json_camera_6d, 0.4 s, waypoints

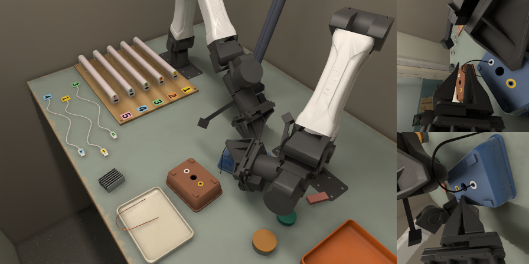R 139 40 823, 46 89 4, -40 17 90, 0. L 78 31 779, -81 -14 57, 36 64 68, 16. Camera 647, -1 -71 -70
{"right": {"position": [0.139, 0.040, 0.823], "rotation": [-0.795, 0.430, -0.428, -0.396, 0.166, 0.903], "gripper": 0.000}, "left": {"position": [0.078, 0.031, 0.779], "rotation": [0.457, -0.754, 0.471, 0.362, 0.642, 0.676], "gripper": 0.016}}

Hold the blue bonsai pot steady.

{"right": {"position": [0.140, 0.039, 0.823], "rotation": [-0.795, 0.429, -0.429, -0.397, 0.166, 0.903], "gripper": 0.000}, "left": {"position": [0.102, 0.027, 0.742], "rotation": [0.329, -0.791, 0.515, 0.439, 0.612, 0.658], "gripper": 0.041}}
